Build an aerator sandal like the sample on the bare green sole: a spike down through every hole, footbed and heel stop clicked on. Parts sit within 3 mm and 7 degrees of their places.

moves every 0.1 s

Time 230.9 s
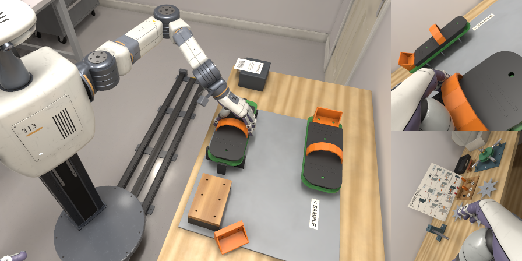C550 R420637277597520513507529405096t515488623i521606624m504606625r487607622l472604602e308671281 L530697419502600493406504533096t515519619i521391623m504396625r487395622l472394601e471646507

L500504500500501500500
L499503500
hold
L500500500
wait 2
Lt499496501i500503501m501505501r500502501
L500500500501499500500t499500500i500500501m500500501r500500501
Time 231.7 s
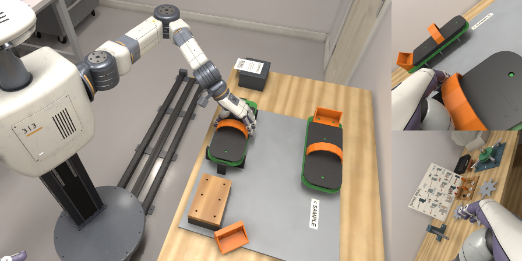C550 R420637277597520513507529405096t515488623i521606624m504606625r487607622l472604602e308671281 L530698419502600493406504534096t515519619i521391622m504395625r487395622l472394601e470646507

L498501500502498499500t500502499i500498499m500498500r500498500l500498499
L497502499504497498500t500504498i500496498m500496499r500496498l500495497
L497504500t502508495i500490493m500484490r500488493l500490492
L498505500t500514489i500484487m500480485r500480486l499489491
L498507501t501513489i500485487m500486489r500484488
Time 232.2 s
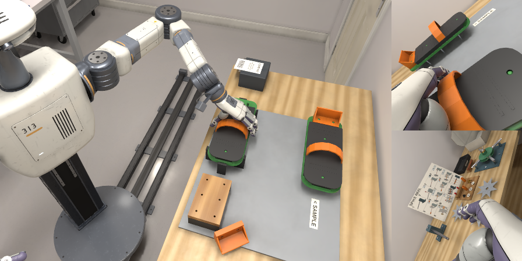C550 R420637277597520513507529405096t515488623i521606624m504606625r487607622l472604602e308671281 L529700419504600497405504531096t516528614i521377613m504377614r487378612l472384593e472646506

L497510501t499508492i500492493m500491493r500490491l499494494
L498512501t500504496i500498499r500496497l499495495
L499514500l499495495
L500514500
L501517502t500498502i500502501m500501501r500506505l501502502
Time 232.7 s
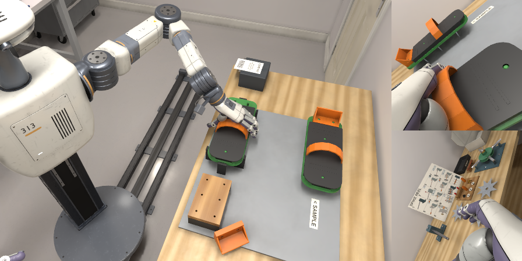C550 R420637277597520513507529405096t515488623i521606624m504606625r487607622l472604602e308671281 L528703419504600496405505532096t514535608i521372609m504372610r487372607l470378587e472646506

L501521502t501496503i500503501m500502501
L501525503
L501527503t501496503i500502502m500502501r500502502l500501501
L502528503t501497502
Lt501498501i500501501
Lt501499500
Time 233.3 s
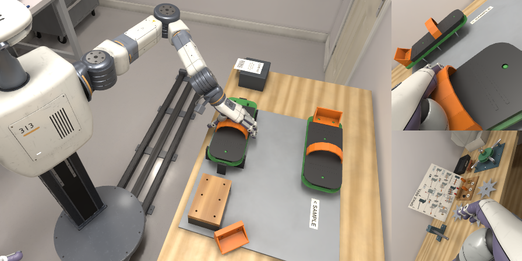C550 R419637277597519513507529405096t515488623i521606624m504606625r487607622l472604602e308671281 L528704419503600495405504532096t514534608i521372609m504375612r487378613l472383592e472646506

Lm500499500
hold
Lt501498501i500501501
L502522503t501499501r500500499l500498498
L502511502t501500500i501500500m500498498r500496496l499496495
L503500501t501501499i501499499m500497497r500492493l498493493
L504489500i501498499m500496497r500492493l498494493
L504484499t501501499l498494493
